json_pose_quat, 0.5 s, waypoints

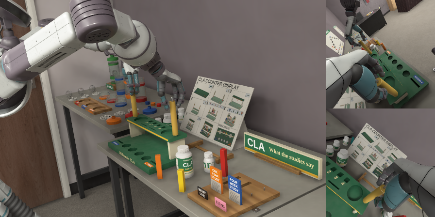R 700 -97 270, 0 -2 -100, 91 42 0, 33, tips 21 31 153, 34 85 154, 9 85 154. L 605 262 268, -1 1 -100, -10 99 1, 33, tips 21 -31 153, 34 -85 154, 9 -84 154. Base. Camera 269 -1640 744, 24 93 -29, 96 -28 -10
{"right": {"position": [0.700, -0.097, 0.270], "rotation": [0.005, 0.539, 0.842, -0.006], "gripper": 0.033, "thumb": [0.021, 0.031, 0.153], "index": [0.034, 0.085, 0.154], "middle": [0.009, 0.085, 0.154]}, "left": {"position": [0.605, 0.262, 0.268], "rotation": [0.006, 0.052, -0.999, -0.005], "gripper": 0.033, "thumb": [0.021, -0.031, 0.153], "index": [0.034, -0.085, 0.154], "middle": [0.009, -0.084, 0.154]}, "base": [0.000, 0.000, 0.000]}

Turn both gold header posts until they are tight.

{"right": {"position": [0.703, -0.097, 0.272], "rotation": [0.003, 0.267, 0.964, 0.000], "index": [0.034, 0.085, 0.155], "middle": [0.009, 0.085, 0.155]}, "left": {"position": [0.605, 0.261, 0.269], "rotation": [0.002, 0.347, -0.938, 0.001], "gripper": 0.034, "thumb": [0.021, -0.030, 0.153]}}
